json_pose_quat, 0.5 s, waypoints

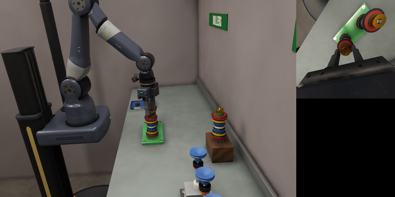R 397 -57 151, 1 0 -100, 47 88 0, 40. Base. Camera 443 -1019 580, -5 93 -36, 100 2 -9
{"arm": {"position": [0.397, -0.057, 0.151], "rotation": [0.003, 0.244, 0.970, 0.001], "gripper": 0.040}, "base": [0.000, 0.000, 0.000]}

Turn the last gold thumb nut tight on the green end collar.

{"arm": {"position": [0.398, -0.057, 0.151], "rotation": [0.001, -0.300, 0.954, -0.001]}}
